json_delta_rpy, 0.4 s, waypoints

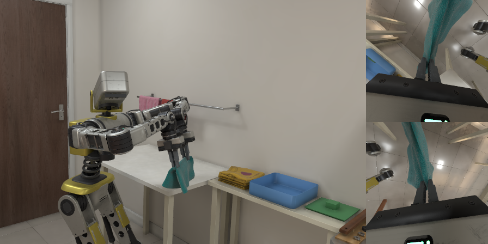R 436 -69 236, 25 0 -97, 97 0 25, 7. L 440 62 237, 26 0 -97, -97 0 -26, 8. Base. Camera 921 -1365 649, -33 93 -16, 94 34 4

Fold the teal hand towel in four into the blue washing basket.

{"right": {"position": {"x": -0.1, "y": -0.4, "z": 0.1}, "rotation": {"roll": -0.2, "pitch": 0.0, "yaw": -0.3}, "grip": 0.04}, "left": {"position": {"x": -0.4, "y": 0.9, "z": -0.1}, "rotation": {"roll": 0.2, "pitch": -0.1, "yaw": -0.3}, "grip": 0.04}, "base": {"forward": 0.0, "left": 0.0, "turn_left": -12.4}}
